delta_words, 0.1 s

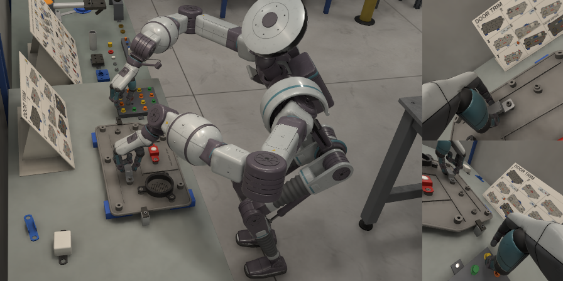R -236 1284 1738, 0 100 0, -72 0 -69, 14, tips 21 34 153, 23 81 154, 8 55 93. L -168 1274 1347, 1 100 0, 96 -1 28, 9, tips 21 -37 153, 23 -78 155, 9 -55 80. Base. Camera 1348, 6 64 77, 100 -10 0

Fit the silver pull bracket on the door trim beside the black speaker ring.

R right 0 open 1t500500500i500500500m500500500 L right 0 tipaway 0 close 3t500501500i500501500m500500500 B500500500
